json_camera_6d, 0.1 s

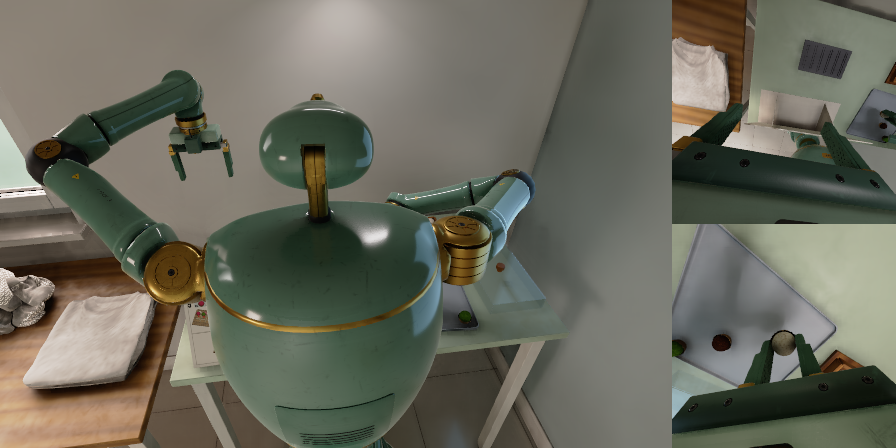R 180 123 1136, 5 80 60, -80 -33 50, 31. L -332 -130 945, 4 79 61, 100 -8 5, 110. Base. Camera 891, -3 -79 -61
{"right": {"position": [0.180, 0.123, 1.136], "rotation": [-0.593, 0.506, -0.627, -0.804, -0.325, 0.498], "gripper": 0.031}, "left": {"position": [-0.332, -0.130, 0.945], "rotation": [-0.091, -0.605, 0.791, 0.995, -0.084, 0.050], "gripper": 0.110}, "base": [0.000, 0.000, 0.000]}

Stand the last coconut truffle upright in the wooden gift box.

{"right": {"position": [0.182, 0.093, 1.175], "rotation": [-0.593, 0.507, -0.626, -0.804, -0.335, 0.491], "gripper": 0.028}, "left": {"position": [-0.332, -0.130, 0.945], "rotation": [-0.091, -0.605, 0.791, 0.995, -0.084, 0.050], "gripper": 0.110}, "base": [0.000, 0.000, 0.000]}
